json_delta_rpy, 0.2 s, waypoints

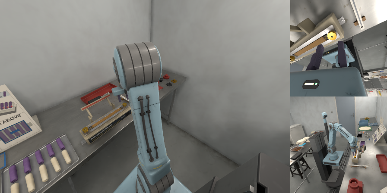R 439 -182 128, 1 0 -100, -31 -95 0, 40. Base. Camera -2 121 550, 53 -58 -62, -74 -68 0

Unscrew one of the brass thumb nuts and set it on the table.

{"arm": {"position": {"x": 0.7, "y": 0.7, "z": -16.0}}, "base": {"forward": 0.0, "left": 0.3, "turn_left": 0.0}}
